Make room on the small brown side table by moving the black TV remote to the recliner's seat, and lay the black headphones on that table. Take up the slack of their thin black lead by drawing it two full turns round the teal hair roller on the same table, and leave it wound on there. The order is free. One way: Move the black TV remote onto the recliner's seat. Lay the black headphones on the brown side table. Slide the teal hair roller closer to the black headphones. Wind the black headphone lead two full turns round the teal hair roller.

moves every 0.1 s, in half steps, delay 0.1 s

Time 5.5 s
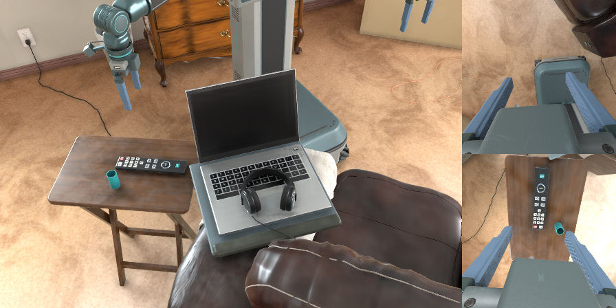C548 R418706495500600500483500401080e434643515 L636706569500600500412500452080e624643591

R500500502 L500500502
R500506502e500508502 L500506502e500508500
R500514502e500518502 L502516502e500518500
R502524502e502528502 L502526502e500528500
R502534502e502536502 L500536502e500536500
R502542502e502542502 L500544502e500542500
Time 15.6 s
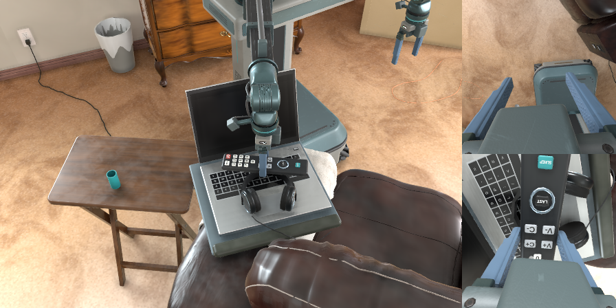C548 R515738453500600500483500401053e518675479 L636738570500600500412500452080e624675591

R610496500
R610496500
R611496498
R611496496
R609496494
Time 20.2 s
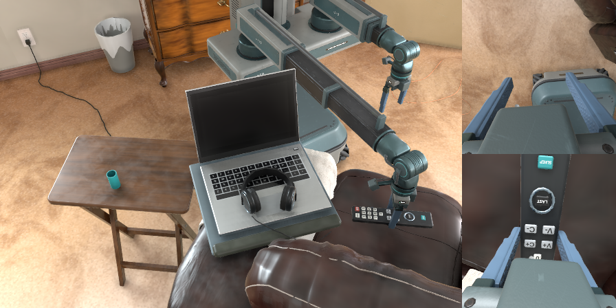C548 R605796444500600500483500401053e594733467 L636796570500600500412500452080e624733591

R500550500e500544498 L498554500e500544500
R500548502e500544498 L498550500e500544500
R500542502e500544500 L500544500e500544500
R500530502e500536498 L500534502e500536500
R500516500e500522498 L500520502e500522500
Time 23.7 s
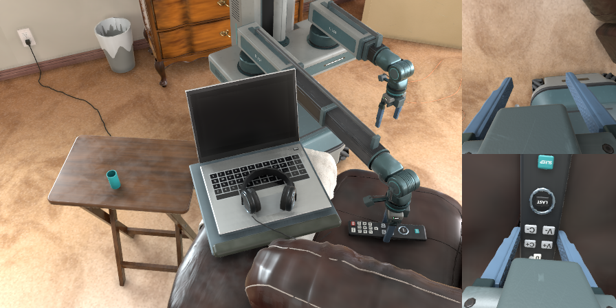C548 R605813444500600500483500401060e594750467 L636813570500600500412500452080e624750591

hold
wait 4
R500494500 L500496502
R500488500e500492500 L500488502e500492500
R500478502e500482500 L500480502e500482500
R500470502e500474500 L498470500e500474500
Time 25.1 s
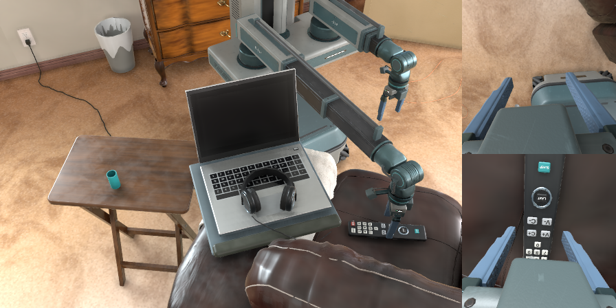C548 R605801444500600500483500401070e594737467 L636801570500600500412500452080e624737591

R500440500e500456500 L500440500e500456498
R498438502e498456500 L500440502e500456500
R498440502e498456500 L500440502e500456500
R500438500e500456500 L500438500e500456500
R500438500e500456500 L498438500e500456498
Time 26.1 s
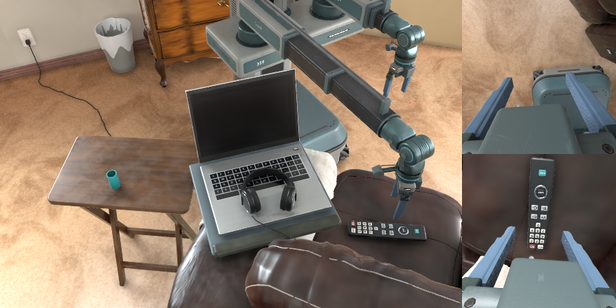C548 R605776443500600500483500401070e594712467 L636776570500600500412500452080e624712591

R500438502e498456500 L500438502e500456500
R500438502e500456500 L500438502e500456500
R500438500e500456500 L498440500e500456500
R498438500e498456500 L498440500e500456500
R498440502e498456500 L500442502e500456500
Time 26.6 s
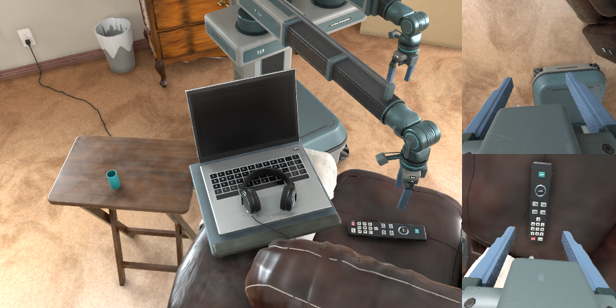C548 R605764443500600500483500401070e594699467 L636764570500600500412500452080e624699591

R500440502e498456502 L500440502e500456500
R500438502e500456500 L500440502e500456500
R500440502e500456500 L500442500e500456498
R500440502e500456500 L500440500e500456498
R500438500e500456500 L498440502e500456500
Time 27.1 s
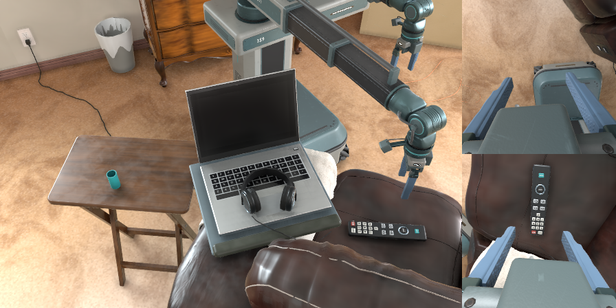C548 R605751444500600500483500401070e594687467 L636751570500600500412500452080e624687591

R500440500e500456500 L498440502e500456500
R498442502e498456500 L500442502e500456500
R498446502e498456500 L500448502e500456498
R500454502e500458500 L500456502e500458500
R500468500e500470500 L500468500e500470498
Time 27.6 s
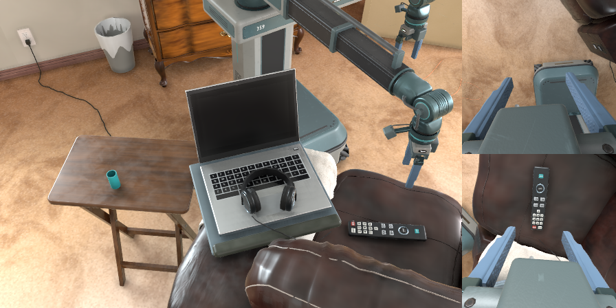C548 R605739444500600500483500401070e594675467 L636739570500600500412500452080e624675591

R500480500e500484500 L500482500e500484498
hold
L498496502
hold
hold
R480496500500506500500
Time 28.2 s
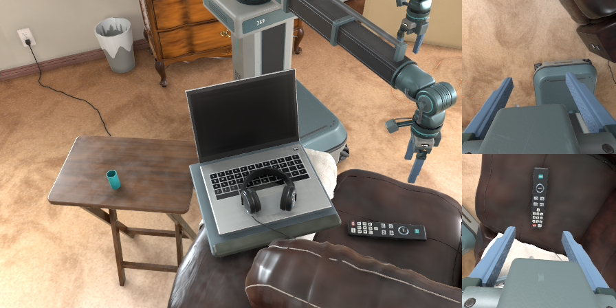C548 R605736443500600500483500401070e594673467 L636736570500600500412500452080e624673591

R456496500500512500500
R428496497500518500500
R408496493500524500500
R398496492500528500500
R396496492500528500500
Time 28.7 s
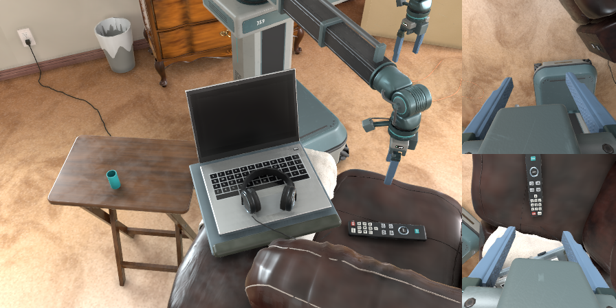C548 R583736442500600500463500407070e577673466 L636736570500600500412500452080e624673591

R396496492500528500500
R396496492500528500500
R398496492500528500500
R398496492500528500500
R398496494500528502500
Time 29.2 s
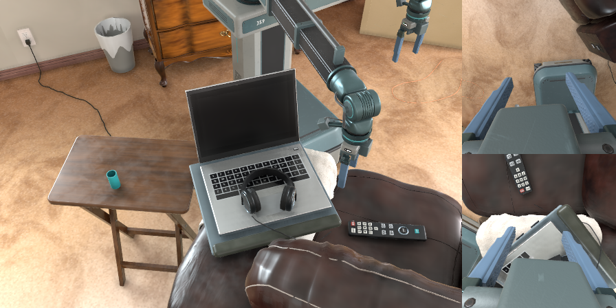C548 R558736440501600500442501419070e552673465 L636736570500600500412500452080e624673591

R398496494500528502500
R398496492500528500500
R398496492500528500500
R398496492500528502500
R398496492500528502500
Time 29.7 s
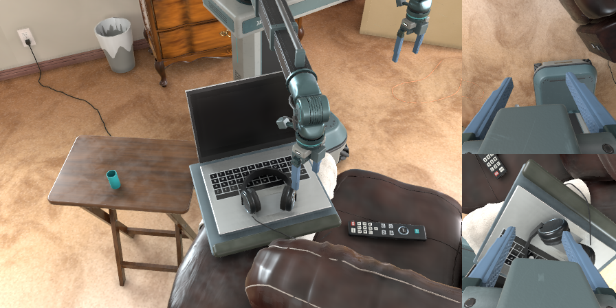C548 R530736438500600500422500437070e528673463 L636736570500600500412500452080e624673591

R398496492500528500500
R398496494498528500500
R406496495498526500500
R420496496500522500500
R442496496500516502500
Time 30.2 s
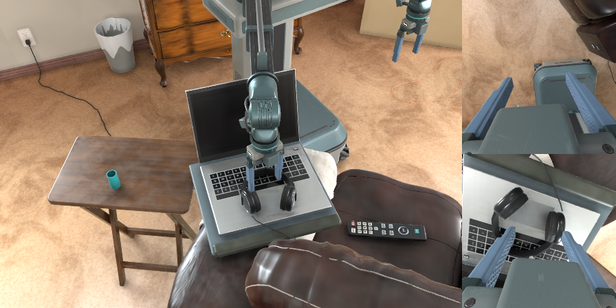C548 R504736436501600500409501458070e505673462 L636735570500600500412500452080e624673591

R462496498500510502500
R482496500
R494496501500502500500
hold
R500496502
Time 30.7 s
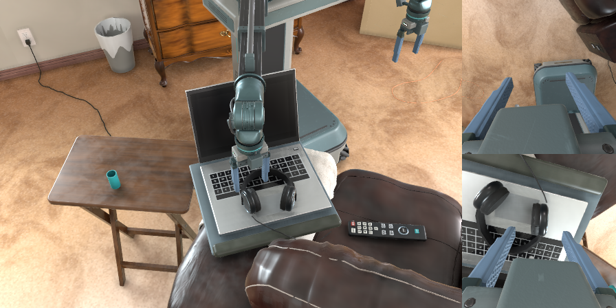C548 R499736436500600500407500463070e501673461 L636735570500600500412500452080e624673591

hold
hold
hold
R500496504
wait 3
R500500502 L500502502
R500512502e500516500 L500514502e500516500
R500530502e500532500 L500530502e500532500
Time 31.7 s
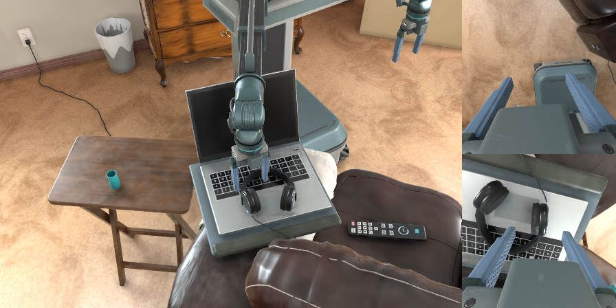C548 R499737436500600500407500462070e501674462 L636737570500600500412500452080e624674591

R500544502e500542500 L500546502e500542500
R500552502e502546500 L500554502e500546500
R502554502e502544498 L500556502e500544500
R502552502e502544498 L500552502e500544500
R500542502e500544500 L502544502e500544500
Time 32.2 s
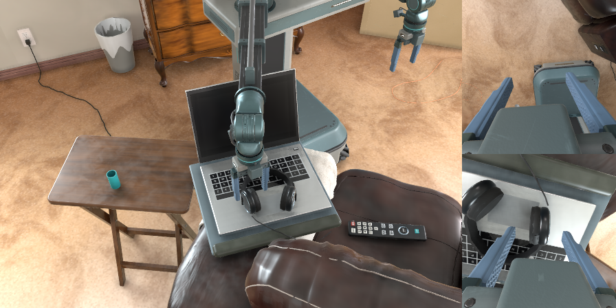C548 R499748436500600500407500462070e501686462 L636748570500600500412500452080e624686591

R500524502e500528500 L500526502e500528500
L500506502
R500494502
hold
hold
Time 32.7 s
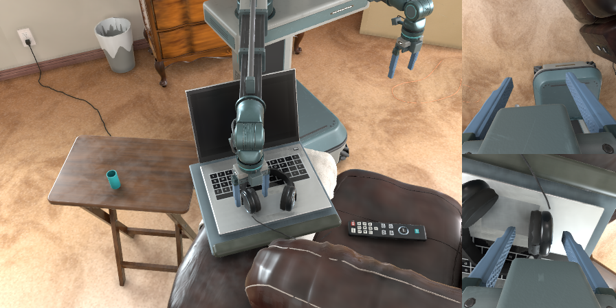C548 R499753436500600500407500462070e501690462 L636753570500600500412500452080e624690591

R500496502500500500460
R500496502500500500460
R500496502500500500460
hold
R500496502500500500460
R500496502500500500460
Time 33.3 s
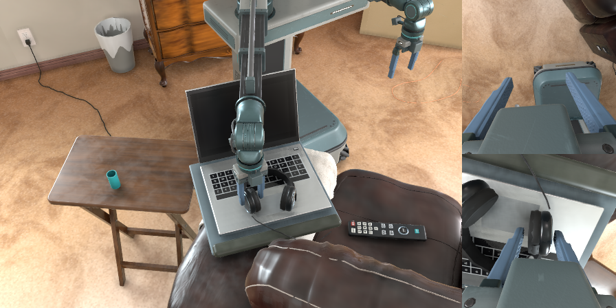C548 R499753436500600500407500462031e501690462 L636753570500600500412500452080e624690591

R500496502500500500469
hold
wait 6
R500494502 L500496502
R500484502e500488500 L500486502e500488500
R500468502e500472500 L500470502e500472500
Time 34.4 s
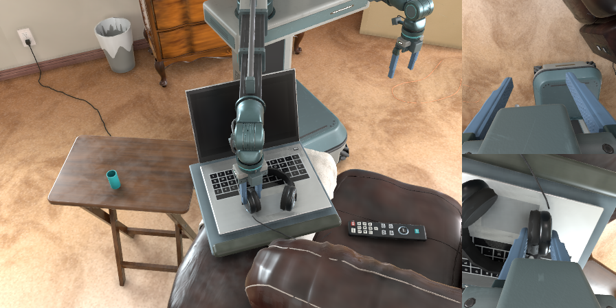C548 R499752436500600500407500462030e501689462 L636752570500600500412500452080e624689591

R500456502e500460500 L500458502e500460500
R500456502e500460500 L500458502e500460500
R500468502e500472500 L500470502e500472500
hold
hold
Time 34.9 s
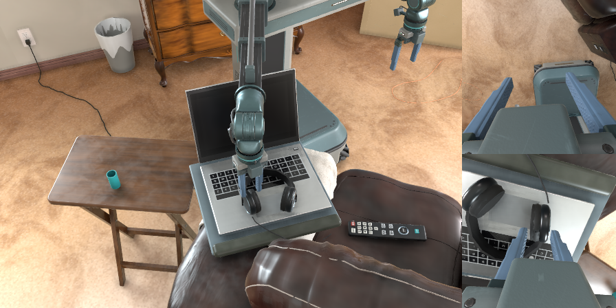C548 R499744436500600500407500462035e501681462 L636744570500600500412500452080e624681591

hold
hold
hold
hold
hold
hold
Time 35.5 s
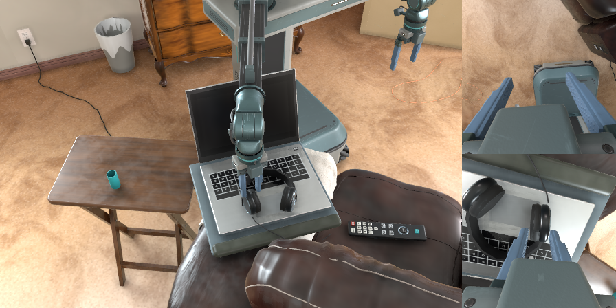C548 R499744436500600500407500462010e501681461 L636744570500600500412500452080e624681591

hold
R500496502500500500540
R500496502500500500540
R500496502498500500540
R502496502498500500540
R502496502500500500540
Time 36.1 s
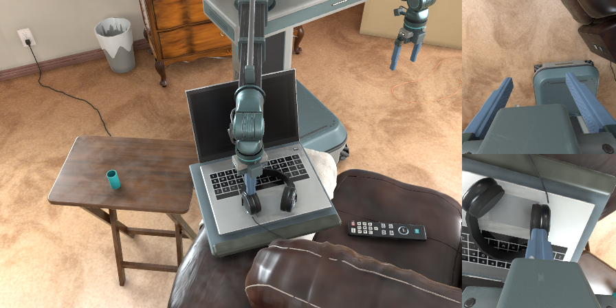C548 R499744436500600500407500462002e501681462 L636744570500600500412500452080e624681591

R500496502500500500540
R500496502500500500540
R500496502500500500530
hold
hold
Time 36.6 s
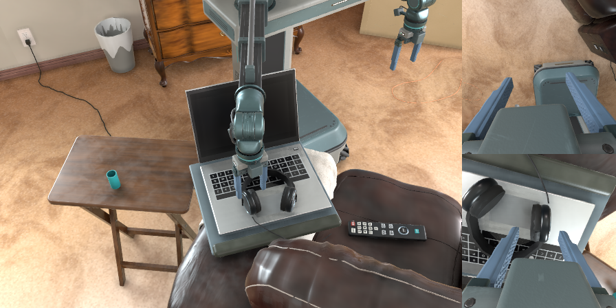C548 R499744436500600500407500462068e501681462 L636744570500600500412500452080e624681591

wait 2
R500498502 L500500502
R500508502e500512500 L500510502e500512500
R500524502e500528500 L500526502e500528500
R500538502e500540500 L500540502e500540500
R500540502e500544500 L500542500e500544500
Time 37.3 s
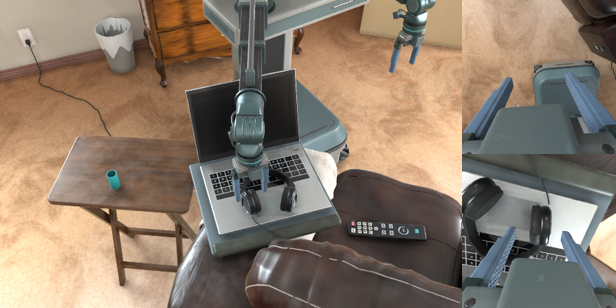C548 R499749436500600500407500462068e501687462 L636749570500600500412500452080e624687591

R500530502e500534500 L500532500e500534500
R500514502e500516500 L500514502e500516500
hold
hold
hold
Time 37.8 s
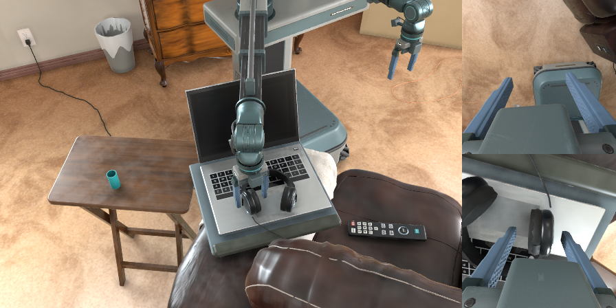C548 R499754436500600500407500462068e501691462 L636754570500600500412500452080e624691591

hold
R500496502500500500460
R500496502500500500460
R500496502500500500460
R500496502500500500460
R500496500500500500460
R500496500500500500462
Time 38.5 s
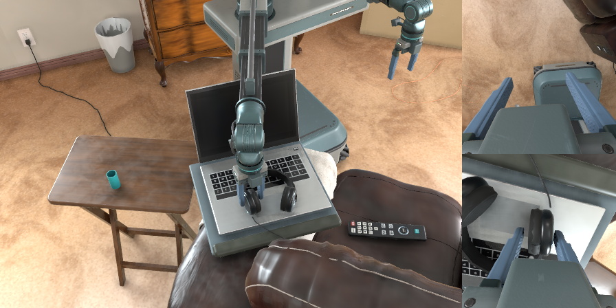C548 R499754436500600500407500462030e501691461 L636754570500600500412500452080e624691591

hold
hold
hold
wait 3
R500492502 L502494502
R500480502e500484502 L502482502e500484500
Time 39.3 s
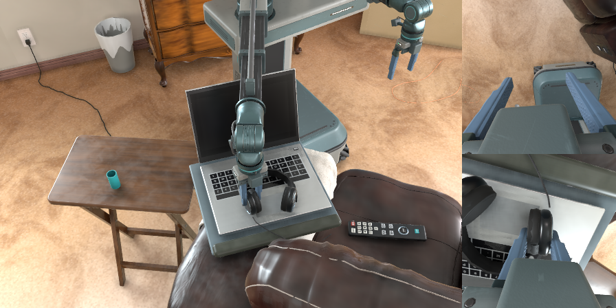C548 R499754436500600500407500462030e501691461 L636754570500600500412500452080e624691591

R500464502e500468502 L500464502e500468500
R500452504e500458502 L500454502e500458500
R500454502e500460502 L500456502e500460500
R500468502e500474502 L500470502e500474500
hold
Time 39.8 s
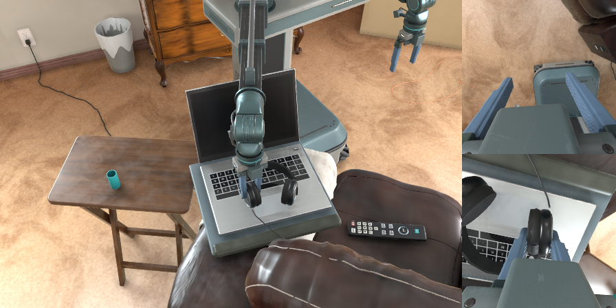C548 R499745436500600500407500462030e501682461 L636744570500600500412500452080e624682591

hold
hold
hold
R495496506500510498500 L500498502
R487496507500520498500
R477496510500534500500
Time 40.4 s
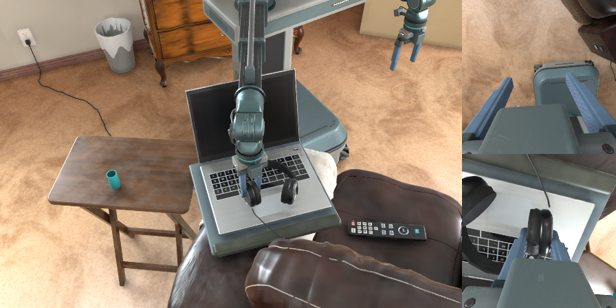C548 R498745437501600500406501467030e500682462 L636744570500600500412500452080e624682591

R471496513500544500500
R468496517500548500500
R466496517500550500500
R466496515500550500500
R466496515500548500500
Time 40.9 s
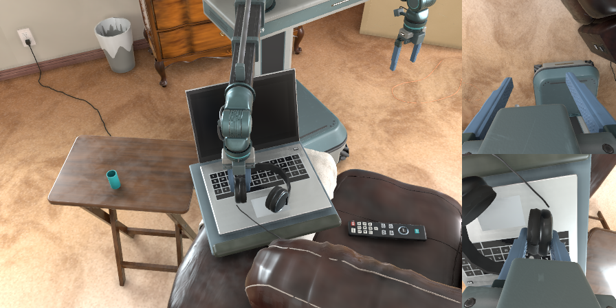C548 R489745440500600500400500509030e493682466 L636744570500600500412500452080e624682591

R466496515500548500500
R466496515500550498500
R468496515500550498500
R466496515500550500500
R466496517498548500500
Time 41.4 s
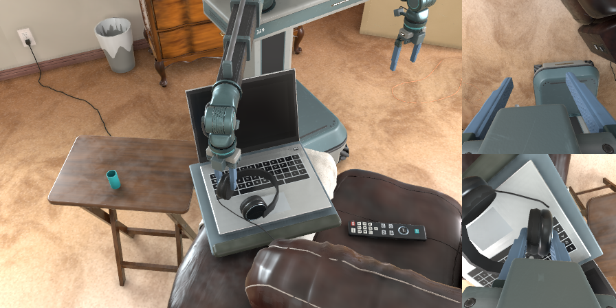C548 R481745444501600500415500553030e485682469 L636744570500600500412500452080e624682591

R466496515498548500500
R466496515500550500500
R466496517500550500500
R464496519500548500500
R456496522500548500500
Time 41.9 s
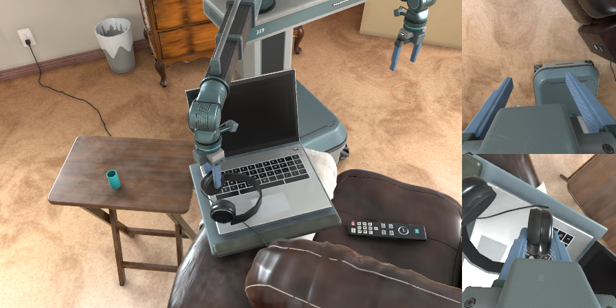C548 R471745448500600500449500586030e477682473 L636744570500600500412500452080e624682591

R435496532500542500500
R417496544498534500500
R405496551498522500500
R402496555500512500500
R404496557500506500500
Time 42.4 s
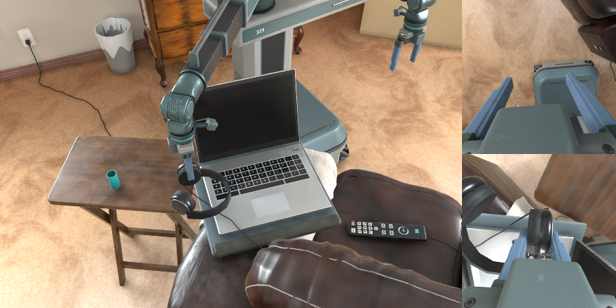C548 R451745458501600500478500597030e458682483 L636744570500600500412500452080e624682591

R406496559
R410496564
R415496570
R422496581500498502500
R429496588500496502500
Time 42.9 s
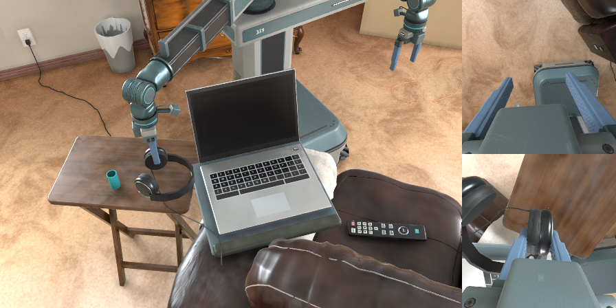C548 R426745476501600500479500598030e438682500 L636744570500600500412500452080e624682591

R435496590500492500500
R437496592500492500500
R433496590500492500500
R428496582500490502500
R414496560500486502500
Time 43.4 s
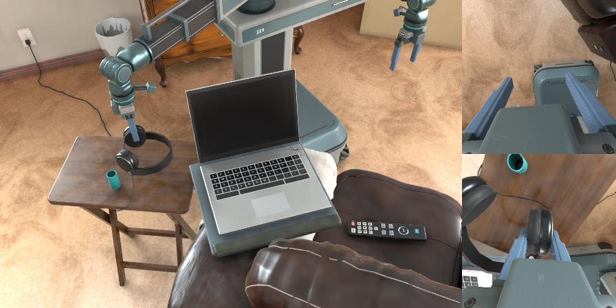C548 R408745500501600500472500596030e423682521 L636744570500600500412500452080e624682591

R402496539500486500500
R394496516500484500500
R392496498498484500500
R391496486498484502500
R389496479500484502500
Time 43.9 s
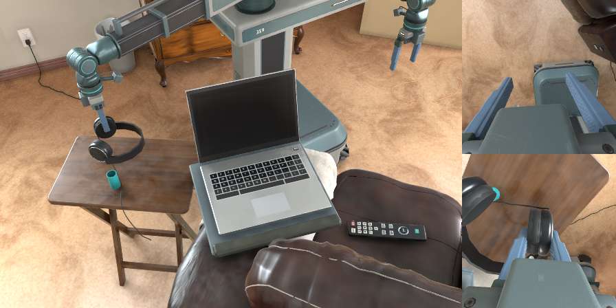C548 R380745506501600500459501591030e397682522 L636744570500600500412500452080e624682591

R391496480500484502500
R391496480500484500500
R391496480498484500500
R396496478498484500500
R403496483500486502500
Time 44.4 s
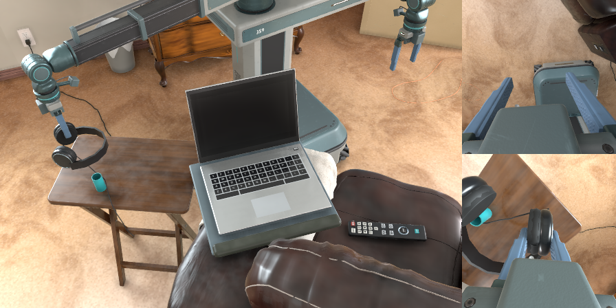C548 R350745501501600500445501584030e368682515 L636744570500600500412500452080e624682591

R417496484500488502500
R439494488498490500500
R461494492498494500500
R480494496
hold
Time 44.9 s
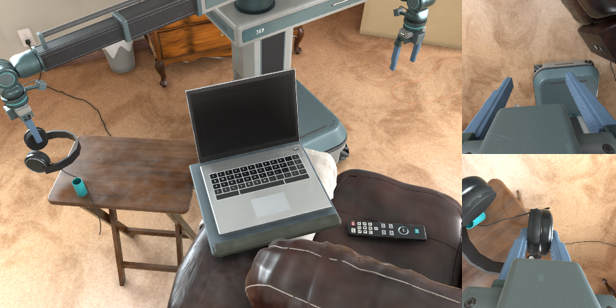C548 R332745497500600500438500578030e354682511 L636744570500600500412500452080e624682591

R502494502
hold
hold
hold
hold
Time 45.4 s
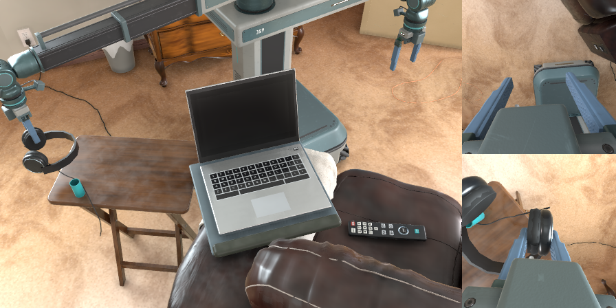C548 R332745497500600500438500578030e354682511 L636744570500600500412500452080e624682591

hold
hold
hold
hold
hold
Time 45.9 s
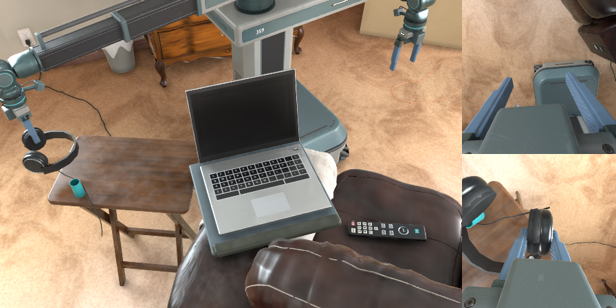C548 R332745497500600500438500578030e354682511 L636744570500600500412500452080e624682591

R509494511
R518494522
R531494535
R540494544
R544494548
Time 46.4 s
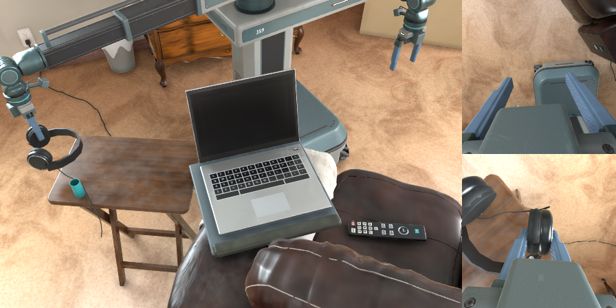C548 R337745502500600500438500578030e360682517 L636744570500600500412500452080e624682591

R546496547
R548496545
R550496543
R550496541
R553496537
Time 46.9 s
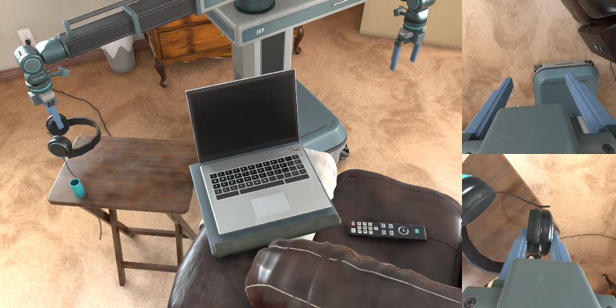C548 R350745514500600500438500578030e373682529 L636744570500600500412500452080e624682591

R555496535
R557496534
R557496530
R560496526
R562496524
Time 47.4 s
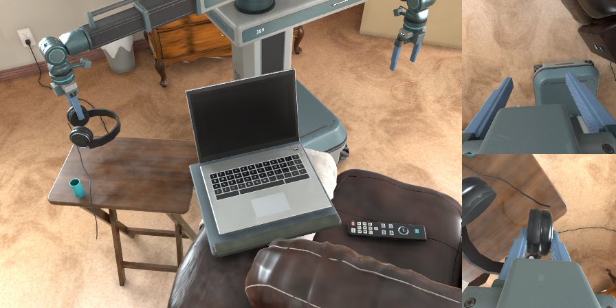C548 R366745523500600500438500578030e388682537 L636744570500600500412500452080e624682591

R562496524
R562496522
R562496520
R563496518
R561496518
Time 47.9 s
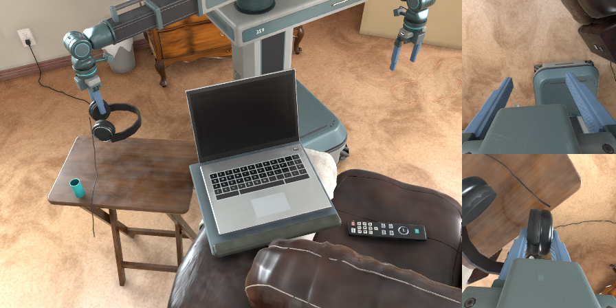C548 R381745528500600500438500578030e404682543 L636744570500600500412500452080e624682591

R557496515
R551496513
R537496510
R523496508
R512496505
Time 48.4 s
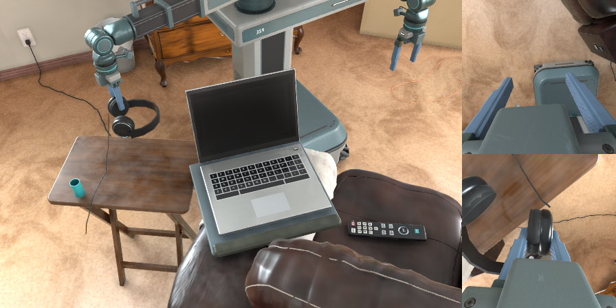C548 R394744531500600500438500578030e415682547 L636744570500600500412500452080e624682591

hold
hold
hold
hold
hold
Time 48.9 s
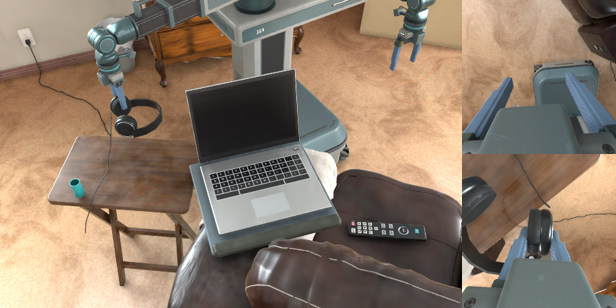C548 R395745532500600500438500578030e416682547 L636744570500600500412500452080e624682591

hold
R502496502
R505496515
R507496531
R513496549
R518496564500502500500
R519496572500504500500
R519496574
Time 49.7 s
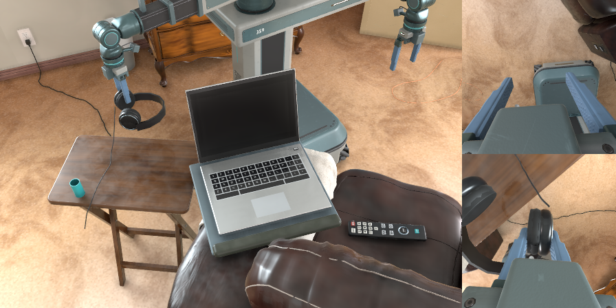C548 R398744543500600500439500579030e420682559 L636744570500600500412500452080e624682591

R519496574500502500500
R519496572
R519496572500502500500
R521496570500504500500
R531498557500504500500
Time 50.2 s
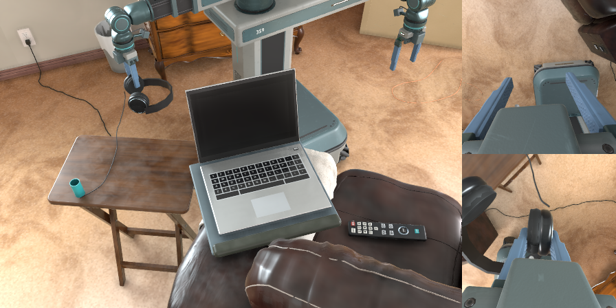C548 R403744563500600500440500580030e427682577 L636744570500600500412500452080e624682591

R539498538500504500500
R543498496
R542498458500502498500
R540498438500502498500
R538498435
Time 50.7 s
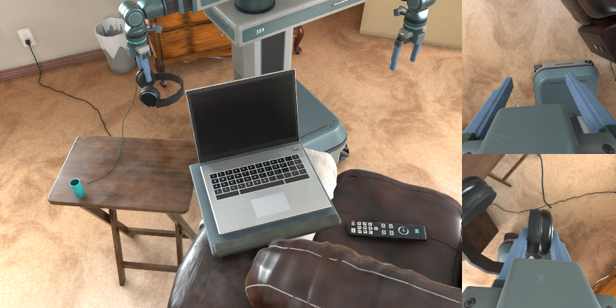C548 R414744563500600500443500582030e436682574 L636744570500600500412500452080e624682591

R536498435498502500500
R534498435498504500500
R529498432
R521498432498504498500
R507498428
